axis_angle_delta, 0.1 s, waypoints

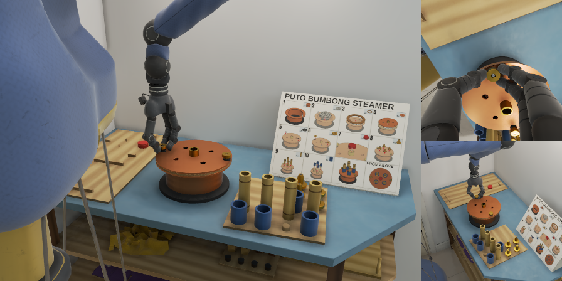R 604 -170 135, 0 -1 -100, 84 -55 0, 19, tips 0 -21 176, 15 22 178, -15 20 178. Base. Camera -616 -450 696, 91 9 -40, 10 -100 0

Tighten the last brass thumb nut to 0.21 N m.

position: 0.0 0.0 0.0; rotation: 0.00 0.00 -1.00 23.5; gripper: 0.4; thumb: 0.0 1.0 -0.4; index: 0.0 -0.8 -0.3; middle: 0.0 -0.8 -0.3
base: 0.0 0.0 0.0
